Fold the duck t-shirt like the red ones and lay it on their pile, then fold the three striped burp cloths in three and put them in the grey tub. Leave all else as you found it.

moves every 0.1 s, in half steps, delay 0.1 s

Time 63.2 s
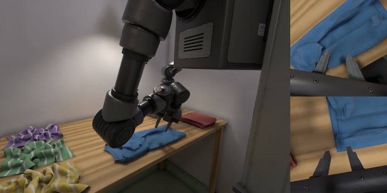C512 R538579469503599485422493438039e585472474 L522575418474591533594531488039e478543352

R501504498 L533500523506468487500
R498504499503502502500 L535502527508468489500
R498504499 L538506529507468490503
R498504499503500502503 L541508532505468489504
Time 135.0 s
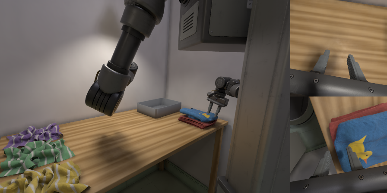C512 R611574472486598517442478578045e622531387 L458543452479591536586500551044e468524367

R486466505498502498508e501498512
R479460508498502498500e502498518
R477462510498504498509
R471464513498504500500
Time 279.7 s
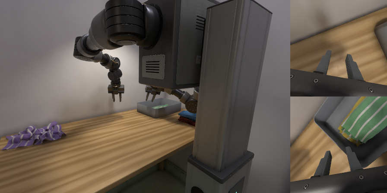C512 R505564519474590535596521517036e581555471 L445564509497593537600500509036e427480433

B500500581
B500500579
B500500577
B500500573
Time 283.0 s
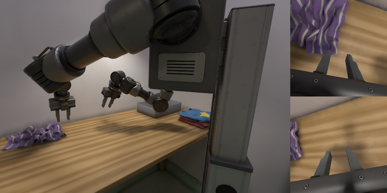C512 R438564474460590515572521567036e525555473 L391572434482595524576498565036e429505361

Le523536508
Le523536510
Le526534511
Le528534513
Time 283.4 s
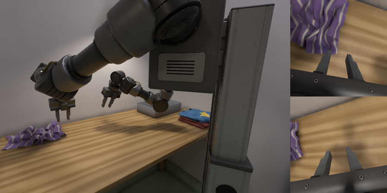C512 R438564474459590515572521567036e525555473 L391572434482595524576498565036e433513363

Le530534512
Le531536514
Le534536515
Le535534514
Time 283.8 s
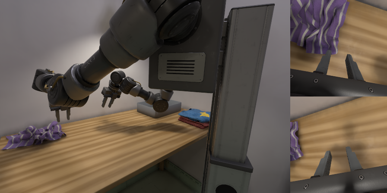C512 R438564474460590515572521567036e525555473 L391572434482595524576498565036e440520366

Le535532514
L500506500497498499497e528524511
L497526499494496496500
L494544502491492493500
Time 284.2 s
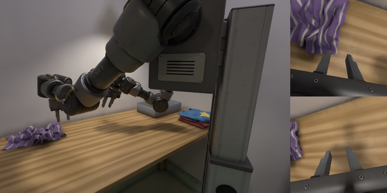C512 R438564474460590515572521567036e525555473 L391572433482596523576498565033e446527369

L492552501490492491500
L494550500490492491500
L498548501493494492500
L501548502493494494500
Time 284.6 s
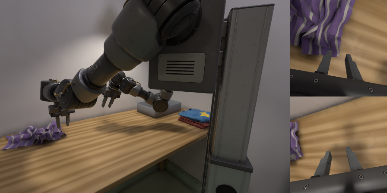C512 R438564474460590515572521567036e525555473 L390583434488598516572498569033e443522370

L500548500494494496500
L500546500497496497500
L500536500
L500524500
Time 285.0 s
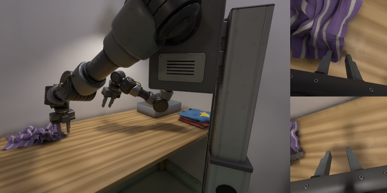C512 R438564474459590515572521567036e525555473 L390593434491599511569498572033e442516375

L500510500
L501508497500500500493
hold
hold
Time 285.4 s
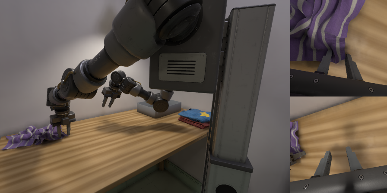C512 R438564474459590515572521567036e525555473 L390595434491599511569498572033e442515376

L502508499
L502508499499500498497
hold
L502508499
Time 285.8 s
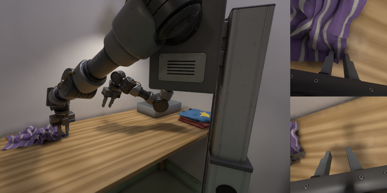C512 R438564474459590515572521567036e525555473 L389595434491599510569499572023e442515376

hold
L502508499502500499494
hold
L502508499
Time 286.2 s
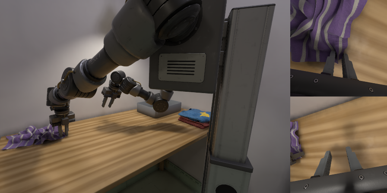C512 R438564474459590515572521567036e525555473 L389595434491599510569499572018e442515376

hold
L502508499501500497496
hold
L502508499
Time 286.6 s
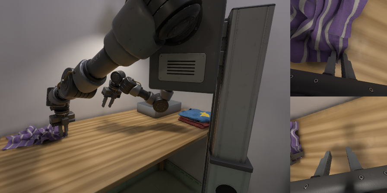C512 R438564474459590515572521567036e525555473 L389595434491599510569499572014e442514376

hold
L502508499502500499496
L499508498
hold
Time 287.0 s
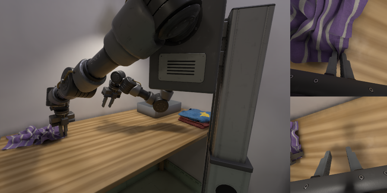C512 R438564474459590515572521567036e525555473 L389595434491599511569498572009e442515376

hold
L501508497500500500497
hold
L501508497499500498504
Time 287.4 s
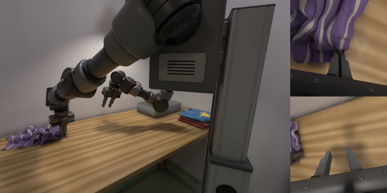C512 R438564474459590515572521567036e525555473 L389595433491599511569498572003e442515376

hold
L499508498500500500495
hold
hold
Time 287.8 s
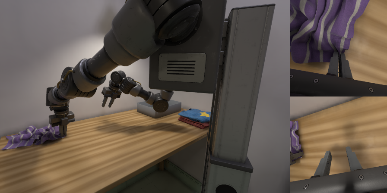C512 R438564474459590515572521567036e525555473 L389595433491599511570499572004e442514376

hold
hold
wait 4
Le493484505
Le490470512
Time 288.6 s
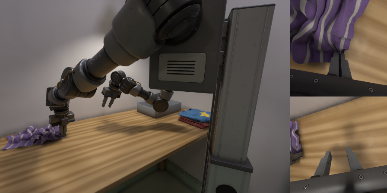C512 R438564474459590515572521567036e525555473 L389595433491599511570499572003e442514376

Le491466516
Le495466519
L501500497503498501500
L506490493505498502500
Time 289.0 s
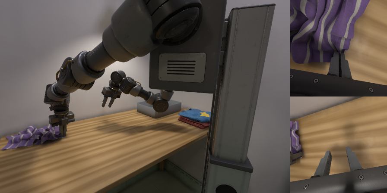C512 R438564474459590515572521567036e525555473 L389595433491599511569499572002e440507380

L515476488508500503500
L533472479508502503500e474546420
L550478474
L555486475502500499500
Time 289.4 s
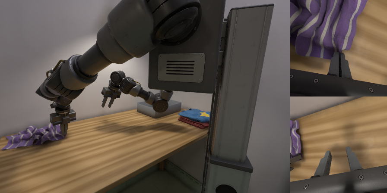C512 R438564474460590515572521567036e525555473 L393591431487598516569498572002e436512370

L553490475502498499500
L555494477
L556494478500496500500
L557496480
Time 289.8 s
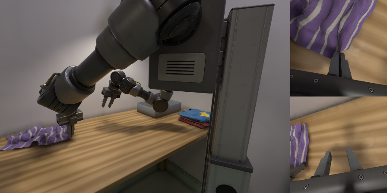C512 R438564474460590515572521567036e525555473 L405589426487598517569497573002e437522358

L557496482e490502469
L559498481499498498500e469476465
L559498480e468470467
L559500480501498497500e477478474
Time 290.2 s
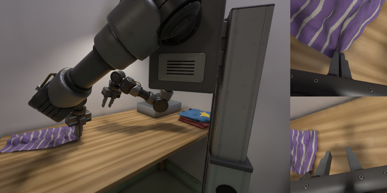C512 R438564474459590515572521567036e525555473 L417589422486598516567497574002e436524352

L559500480501496497500e481482479
L559500481e486486486
L560500483499498498500e489486494
L558500484499496498500e490486497
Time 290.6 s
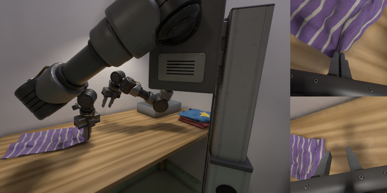C512 R438564474459590515572521567036e525555473 L430589418487598517565496576002e432520347

L559500486e493488503
L560500488500496500500e492486507
L561500487e491478514
L560500488501498497500e490472519
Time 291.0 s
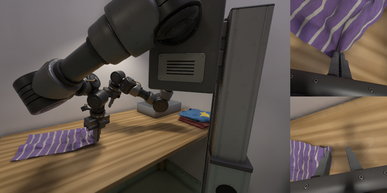C512 R438564474460590515572521567036e525555473 L443589414486598516563496577002e430517347

L556502489501498497500e490470523
L546502491499496498500e492474524
L532500494e495480521
L514500497e497490510
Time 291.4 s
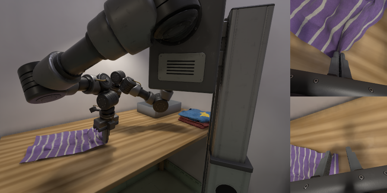C512 R438564474460590515572521567036e525555473 L453589412487598517562495579002e428511352

hold
L500500500
hold
R499502498
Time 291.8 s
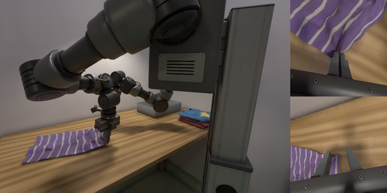C512 R438564474460590515572521567036e525555473 L454589412487598516561495579002e428510354

R499512492498502494500
R500524483496504491500
R496536474494506485500
R496544467493508481500
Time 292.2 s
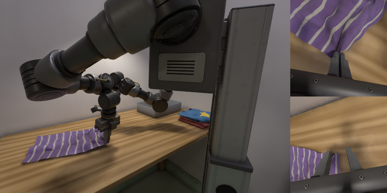C512 R438568472464592514574519565036e524555472 L455589412487598516561495579002e428510354

R495546465495510481500
R495546465495510481500
R495546465493508481500
R498544467491508482500
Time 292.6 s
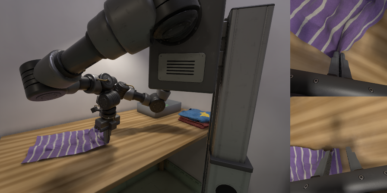C512 R437576465477597513580511559036e519554468 L455589412487598516561495579002e428510354

R498534473494506485500
R497522482496504491500
R499510492
hold
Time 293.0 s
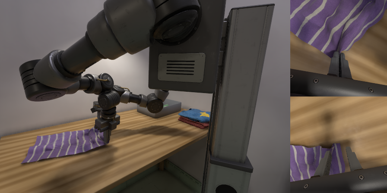C512 R436584459489599509583505555036e515553462 L455589412487598516561495579002e428510354

hold
hold
R502506499499500498497
R504514500499502496495
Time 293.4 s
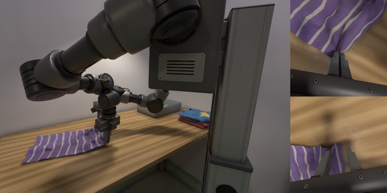C512 R436584459489599509583505555036e515553462 L455589412487598516561495579002e428510354

R507520502499502496500
R507526502496502495500
R504528499496502495500
R501528497496502495500
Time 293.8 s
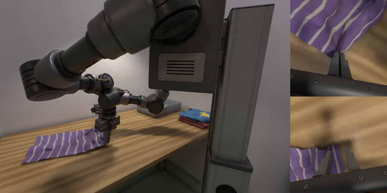C512 R437589460492599506584503554031e516554461 L455589412487598516561495579002e428510354

R496524495497500497500
R493520492
R493516492
R493512494
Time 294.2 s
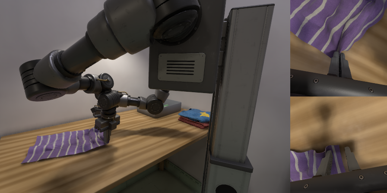C512 R436594458494600505585502553031e515554458 L455589412487598516561495579002e428510354

R497510497
R497508499
R500506500
hold
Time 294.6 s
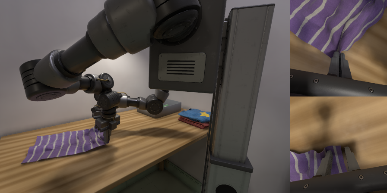C512 R435596458494600505584503553031e514554456 L455589412487598516561495579002e428510354

R500506500499500498500
R500506500499500498496
hold
hold
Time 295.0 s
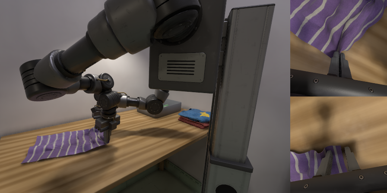C512 R435596458494600504584503554027e514553456 L455589412487598516561495579002e428510354

R503506501500500500496
hold
R503506501
R503506501501502497494
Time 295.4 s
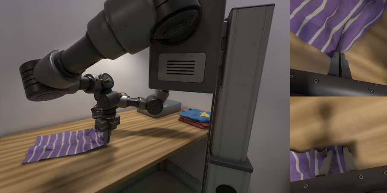C512 R435596458493600504584504554023e514554456 L455589412487598516561495579002e428510354

hold
R503506501
hold
R503508501500500500497
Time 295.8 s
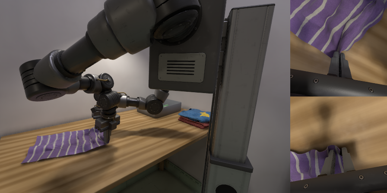C512 R435596457494600504585503553017e514553456 L455589412487598516561495579002e428510354

hold
R503506501
R503508501501500497500
R503508501501500497496
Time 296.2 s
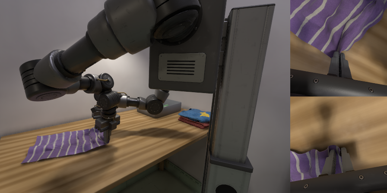C512 R435596457493600504585504553014e514554456 L455589412487598516561495579002e428510354

hold
R503508501
hold
R503508501501500497497
hold
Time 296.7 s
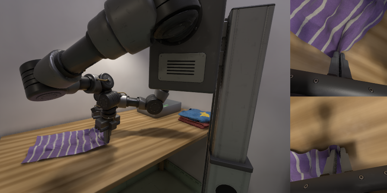C512 R435596457494600504585503553007e514553456 L455589412487598516561495579002e428510354

hold
R503508501500500500500
R503508501500500500497
hold
R500508500499500498505
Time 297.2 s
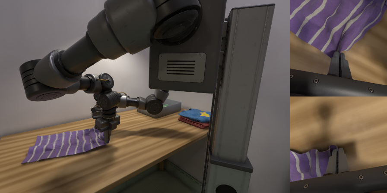C512 R435596457494600504585503553002e514553456 L455589412487598516561495579002e428510354

hold
R501508502502500499495
hold
R500508500500500500500
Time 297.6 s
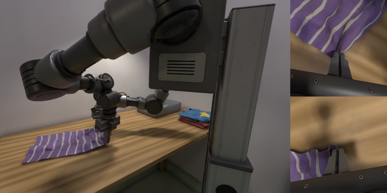C512 R435596457494600504585502553004e514553456 L455589412487598516561495579002e428510354

hold
hold
hold
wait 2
R500498500501502502500 L497494499499506503500e497488508
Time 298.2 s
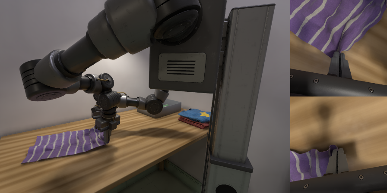C512 R435596457494600504585503553002e514553456 L455589412487598516561495579002e428510354

R501488497500506506500 L497488497495512504500e492472518
R500472496502510510500 L497480497492518507500e490456530
R502460493501514513500 L494472496491522510500e490444536
R500456494501514513500 L491470493489526511500e490438536
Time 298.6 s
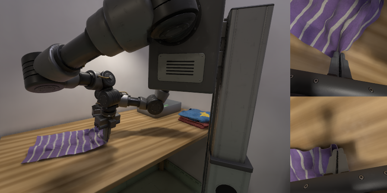C512 R435592456489599506587507549002e515554457 L454586411484598514569501572002e427505357

R500458494501514513500 L490470491489526511500e493434537
R497458493501514513500 L488468492489526511500e495430538
R499458492501514515500 L486468491489526511500e498432535
R500458494499516515500 L484466491490524512500e500432532
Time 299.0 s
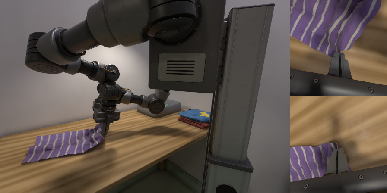C512 R435582455480598508591515540002e516554461 L451579410479597510581512557002e425491365

R500458494498518516500 L482466492493524516500e503434531
R498458494498520516500 L477464490496524517500e506432526
R496458495498520518500 L472464487496524517500e506430521
R496458495498518518500 L469464486496524517500e506432521
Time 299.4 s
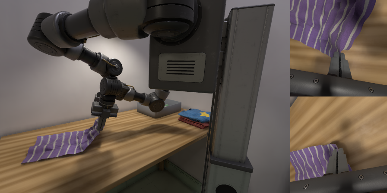C512 R434573454470595510593527527002e517553467 L447572408470595510588524541002e425476371

R498460494498518516500 L469464486496524519500
R499458496498520516500 L467462487496524519500
R499458496498520516500e493474537 L467460487495524519500
R498458494498518518500 L467460487494522517500e506450504
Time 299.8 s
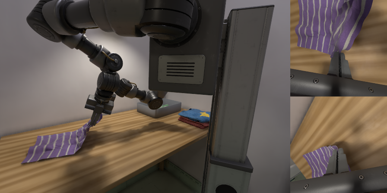C512 R434564453460590514591539513002e515551475 L440564405459590514590537524002e426465373

R498456494498518518500 L468460489496522517500e512440508
R499456498496518519500 L471458492496522519500
R499452498497516520500 L472454494495520521500
R500452496495514521500 L473454496494518524500
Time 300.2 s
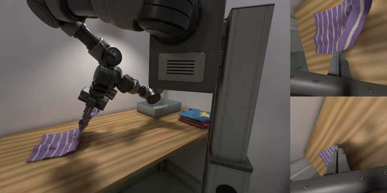C512 R433555452450584519586551500002e512545484 L433555402450585519587549507003e428453374

R500450496496512523500 L473452497495516526500e533452536
R503448497497512525500 L472448500495516526500e547444544
R504448499497512525500 L473446502493514526500e543450539
R504448499496512523500 L472446504493514526500e535464529
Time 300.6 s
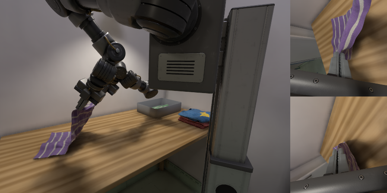C512 R434544451438575523575565491002e508537494 L427544402438575522576564495003e434444380

R505446496496512523500 L470446505495514526500e533466526
R506444498496512523500 L469444508495516526500e546456531
R506446500496512523500 L471444509495514526500e549456533
R506454500497510520500 L479454508495512521500e536470522
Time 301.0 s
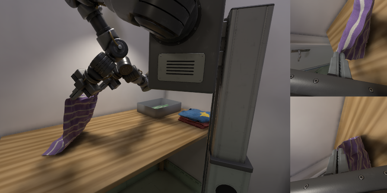C512 R435532451428564527562577484002e503527501 L421532403428563527562577484003e443435386

R506466500497508514500 L486466508497508514500
R502484499498504507500 L491482504498504507500
hold
hold
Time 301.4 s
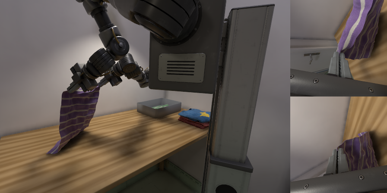C512 R436526451423557529554582480002e499521504 L418526405424558529554582479003e448430388

hold
hold
R500498500
R500496500 L499498498
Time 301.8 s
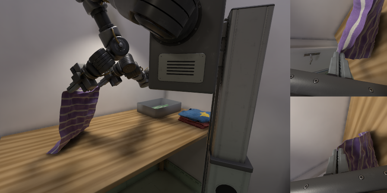C512 R436526451423557529554582480002e499521504 L418526405424558529554582479003e448430388

R500490500e499484503 L499490498e501492504
R500476500e499470503 L500476500e502478506
R500462500e498460501 L502462499e501464504
R502450499e497458497 L502450499e501452497
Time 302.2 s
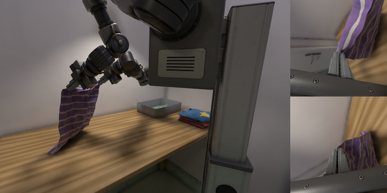C512 R436522451423557529554582480002e499518505 L418522405424558529554582479003e448428388

R502444499e497456497 L500444500e500446494
R499450498e497456499 L500448500e500450496
R499458498e498456501 L499456498e501458502
R500456500e498456501 L500458500e501460502
